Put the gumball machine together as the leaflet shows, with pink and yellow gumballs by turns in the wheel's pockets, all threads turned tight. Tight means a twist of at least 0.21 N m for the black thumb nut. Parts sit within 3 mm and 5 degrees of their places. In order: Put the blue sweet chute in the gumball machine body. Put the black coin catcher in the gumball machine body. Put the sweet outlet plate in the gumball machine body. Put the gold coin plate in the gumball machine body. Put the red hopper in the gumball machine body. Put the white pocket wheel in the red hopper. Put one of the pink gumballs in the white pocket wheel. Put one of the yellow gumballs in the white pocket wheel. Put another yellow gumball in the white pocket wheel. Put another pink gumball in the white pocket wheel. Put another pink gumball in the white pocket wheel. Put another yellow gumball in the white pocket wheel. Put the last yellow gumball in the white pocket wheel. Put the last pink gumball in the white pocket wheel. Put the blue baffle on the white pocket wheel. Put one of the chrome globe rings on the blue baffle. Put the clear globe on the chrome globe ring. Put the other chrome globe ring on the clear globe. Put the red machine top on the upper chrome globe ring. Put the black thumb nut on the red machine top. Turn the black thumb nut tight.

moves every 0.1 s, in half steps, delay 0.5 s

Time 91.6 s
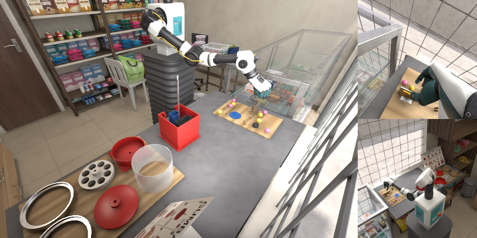C538 R609616443518597518571500430013t514527625i515566626m507543574r490540566l479539560e521575502

R500532504
R500518504
hold
R500496502
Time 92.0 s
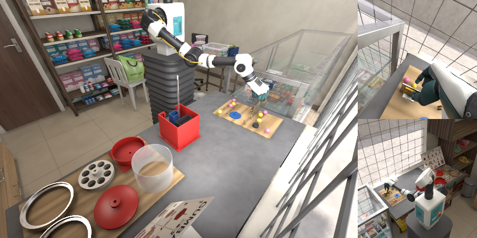C538 R608621445518597519572500431013t514527625i515566626m507543574r490540566l479539560e519578503

Rt501507500i501494500
hold
Rt500507500i500494500
Rt500506500i500494500
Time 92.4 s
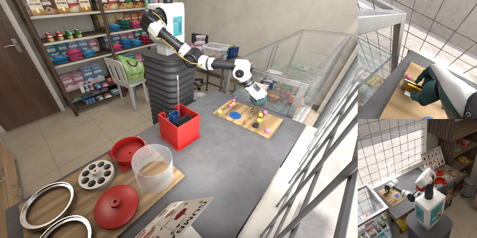C538 R608628445518597519572500431013t514527625i515566626m507543574r490540566l479539560e519578502

Rt500506500i501494500
Rt500502499i500497499
Rt500507497i501493497m500500499r500500499l500500499
Rt501512495i502489495m500500497r500500497l500500497
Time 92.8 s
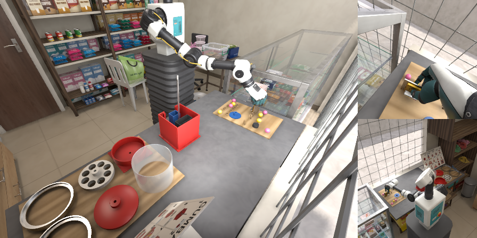C538 R608628445518597519572500430005t515533625i516561626m507543574r490540566l479539560e519578502

Rt502516494i503486494l501500497
Ri502486495m500500497r500500497
Rm500500497r500500497l501501497
Rt501514495m500500497
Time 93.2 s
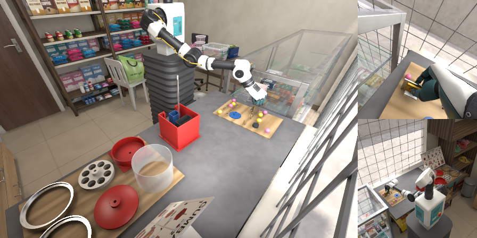C538 R608628445518597519572500430001t515535625i516558626m506543574r490540566l479539559e519578502

Rm500500497r500500497
Rm500500497r500501497l500500498
hold
Rm500500497r500501497l500501498
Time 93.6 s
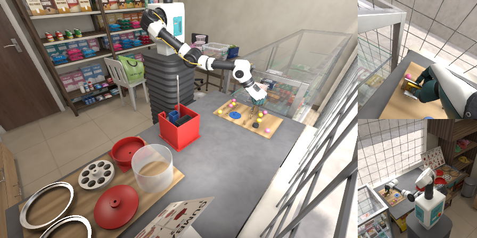C538 R608628445518597519572500430000t515536624i516558625m507544571r490540563l479539557e519578502

hold
R498494504m500500497r500501498l500501499
hold
hold
R500494502m500501499r500502499l500501499
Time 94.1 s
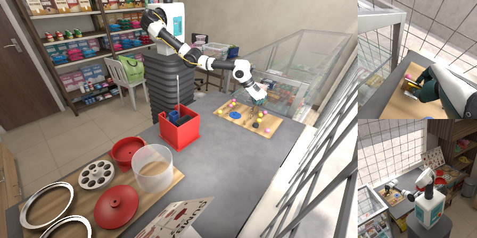C538 R608628445518597519572500430000t515536624i516558625m507544567r490541559l479540553e519578502

hold
R500482502
R500462504
R500442504
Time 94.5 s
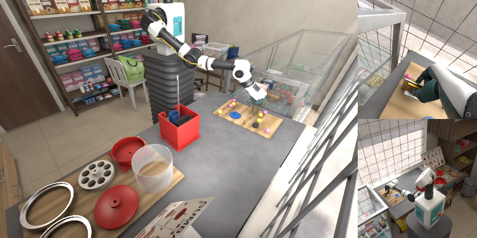C538 R608628445518597519572500430000t515536624i516558625m507544564r490542556l478541552e519579502

R500432504
R484430499
R461430491500504500500
R435434483500508500500
R417438480500510502500
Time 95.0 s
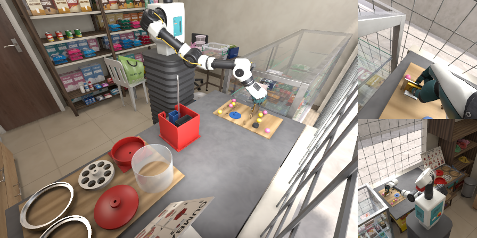C538 R608624445518597519572500430000t515536624i516558625m507545563r490543556l478542551e519578503

R407440479500508502500
R405440479502508502500
R413442481502508500500
R427450486500508500500
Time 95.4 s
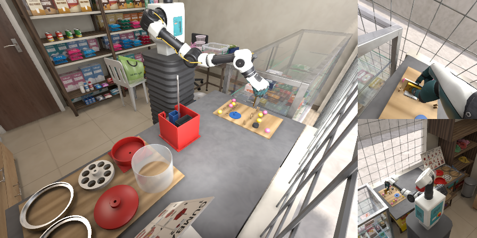C538 R605612444519597518571500430000t515536624i516558625m507545563r490543556l478542551e519579504

R448466492
R476482498500502502500
R494494502
hold
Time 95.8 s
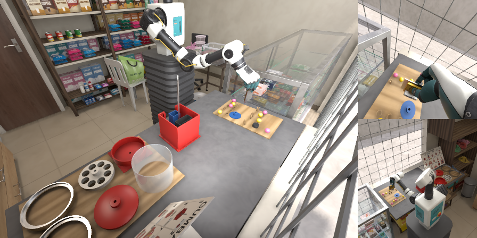C538 R586599439520597517566500425000t515536624i516558625m507545563r490543556l478542551e511587502

hold
hold
B498497501
Rt503514496 B495493503
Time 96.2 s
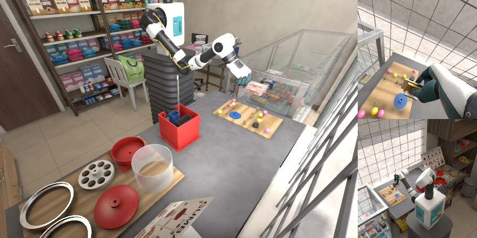C538 R577594437521596516564499423000t515536624i516558625m507545563r490543556l478542551e509589501

B491488505
R494494502 B487483506
B483477508
B479473510
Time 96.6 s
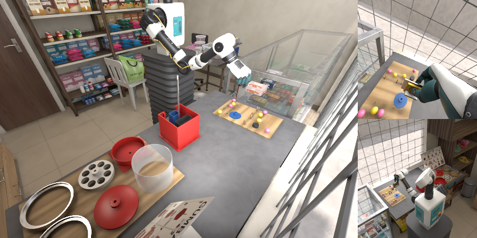C538 R577594437520597517564500423000t515536624i516558625m507545563r490543556l478542551e509588501

B477469511
B475466512
B473463513
B471461514
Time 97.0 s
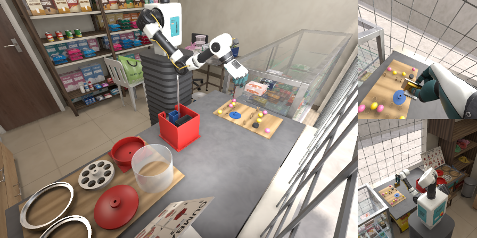C538 R571594437519597517565500424000t515536624i516558625m507545563r490543556l478542551e501589500

B470460515
B471460515
B470459515
B471460515
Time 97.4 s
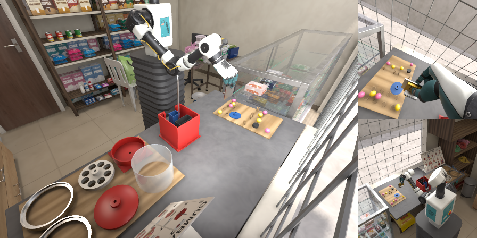C538 R560594437519597517567500426000t515536624i516558625m507545563r490543556l478542551e491589498

B472462514
B473464513
B475467512
B479471511
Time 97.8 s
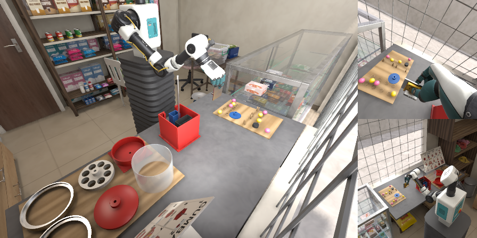C538 R545594436518597518570500429000t515536624i516558625m507545563r490543556l478542551e473588494

B481474509
B484479508
B488484506
B492489504
